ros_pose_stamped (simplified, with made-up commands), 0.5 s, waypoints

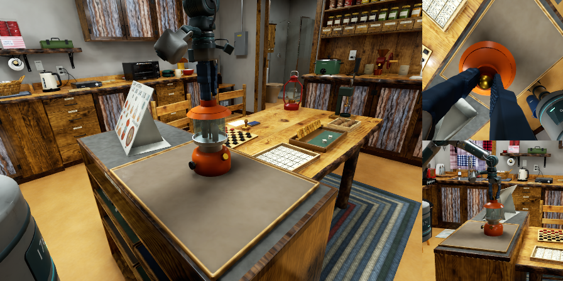R 649 73 266, 0 0 -100, -88 -47 0, 26. Camera 251 -470 388, 56 74 -37, 79 -61 -5
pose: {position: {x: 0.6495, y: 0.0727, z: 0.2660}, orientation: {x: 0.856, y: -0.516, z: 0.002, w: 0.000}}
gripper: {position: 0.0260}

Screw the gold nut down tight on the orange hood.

pose: {position: {x: 0.6486, y: 0.0863, z: 0.2655}, orientation: {x: 0.459, y: -0.888, z: 0.003, w: -0.002}}
gripper: {position: 0.0220}
